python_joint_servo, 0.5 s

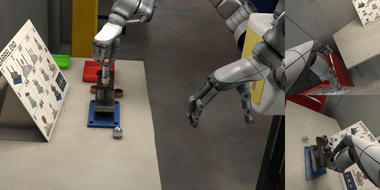R joints 123 60 -121 121 83 -24 46, 619 -87 171, 0 0 -100, 71 71 0, 8, tips 16 33 134, 17 66 135, 7 47 79, -11 43 70. L joints -8 87 54 123 95 -98 30, 417 531 319, 0 0 -100, -100 0 0, 104, tips 9 10 133, 25 -112 135, 7 -113 135, -11 -113 131. Torso joints 590. Base. Camera 725 1292 750, -16 -88 -44, -99 13 8
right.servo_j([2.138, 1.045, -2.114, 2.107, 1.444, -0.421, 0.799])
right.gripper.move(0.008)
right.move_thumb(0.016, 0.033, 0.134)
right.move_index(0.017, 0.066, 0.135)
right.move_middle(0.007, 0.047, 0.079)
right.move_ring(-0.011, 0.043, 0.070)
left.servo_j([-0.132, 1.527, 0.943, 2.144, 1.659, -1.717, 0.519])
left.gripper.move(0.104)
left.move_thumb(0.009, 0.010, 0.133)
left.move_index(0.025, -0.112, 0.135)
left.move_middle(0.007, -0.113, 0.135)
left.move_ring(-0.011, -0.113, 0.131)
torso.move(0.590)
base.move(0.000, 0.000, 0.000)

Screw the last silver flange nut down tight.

right.servo_j([2.124, 1.051, -2.103, 2.140, 1.259, -0.510, 1.091])
right.gripper.move(0.000)
right.move_thumb(0.019, 0.065, 0.120)
right.move_index(0.023, 0.034, 0.120)
right.move_middle(0.007, 0.047, 0.073)
right.move_ring(-0.011, 0.043, 0.064)
left.servo_j([-0.132, 1.526, 0.944, 2.145, 1.659, -1.718, 0.519])
